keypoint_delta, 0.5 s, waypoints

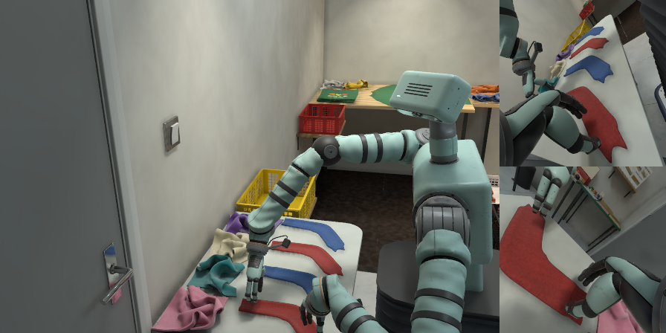R -9 841 1156, 1 100 0, -35 1 -94, 40, tips 13 13 105, 18 65 106, 3 66 105. L 135 840 1006, 0 100 0, 34 0 -94, 44, tips 12 -11 104, 18 -67 105, 4 -68 105. Base. Camera 997, -1 36 93, 100 3 0

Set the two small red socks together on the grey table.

R500504498497501505499500495t500500500i500500500m500500500 L503504507500501494502501504t500500500i500499500m500500500 B500500500
